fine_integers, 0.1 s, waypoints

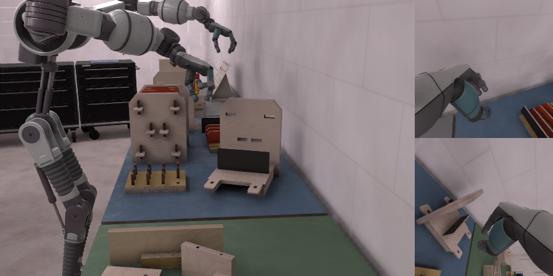R 634 -526 310, 1 -54 -84, 97 -19 13, 8, tips 21 39 153, 24 79 155, 8 54 93. L 812 356 417, 0 -47 -88, -100 2 -1, 42, tips 21 -27 153, 34 -89 154, 9 -89 154. Base. Camera 555 -2007 565, 6 96 -26, 100 -7 -1
63426,-52609,31046,20770,16489,-4640,754,2125,3870,15297,2388,7898,15524,844,5431,9309,81156,35563,41658,19221,-19717,4898,4192,2094,-2655,15330,3384,-8897,15441,948,-8877,15410,0,0,0

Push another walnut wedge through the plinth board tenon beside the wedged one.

60224,-55392,27046,20572,16929,-4391,774,2107,3813,15318,2408,7896,15501,844,5430,9319,81199,35571,41650,19226,-19716,4879,4141,2114,-2664,15332,3381,-8903,15439,965,-8856,15482,1,-22,0
